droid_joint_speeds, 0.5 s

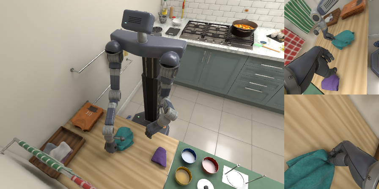R joints -18 41 -9 44 2 -73 17, 545 -15 810, -41 -6 -91, 90 13 -42, 0, tips 15 42 125, 26 52 126, 1 50 127, -13 47 121, -28 49 109. L joints -8 6 34 115 34 -107 -62, 379 219 953, 0 0 -100, -65 76 0, 27, tips 15 -26 124, 21 -68 125, 4 -68 125, -12 -68 122, -28 -71 109. Torso joints 672. Base. Camera 813 411 1899, -58 -33 -75, -44 90 -6

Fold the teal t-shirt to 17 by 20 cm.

[0.00, 0.00, 0.00, 0.00, 0.00, 0.00, 0.00, 0.64, -0.007, -0.112, 0.029, 0.007, 0.080, 0.014, -0.001, 0.071, 0.010, -0.001, 0.051, 0.003, 0.001, 0.054, 0.001, 0.00, 0.00, 0.00, 0.00, 0.00, 0.00, 0.00, 0.72, 0.000, 0.000, 0.000, 0.000, 0.000, 0.000, 0.000, 0.000, 0.000, 0.000, 0.000, 0.000, 0.000, 0.000, 0.000, 0.000, 0.000, 0.000, 0.000]
